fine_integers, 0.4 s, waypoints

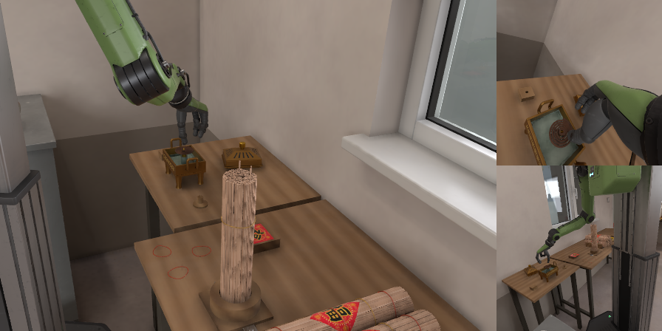R 367 -373 130, 1 -3 -100, 87 -48 2, 45, tips 15 17 125, 24 77 125, 6 77 125, -10 40 66. Base. Camera -918 -569 691, 89 2 -45, 4 -100 4
36699,-37262,12955,26838,15816,-72,4453,1547,1730,12491,2389,7665,12544,648,7701,12541,-997,4006,6553,0,0,0

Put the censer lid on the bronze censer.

42425,-44558,13019,28185,12777,-118,3421,1511,2256,12442,2390,7083,12545,646,7108,12542,-998,4033,6552,1,0,-1
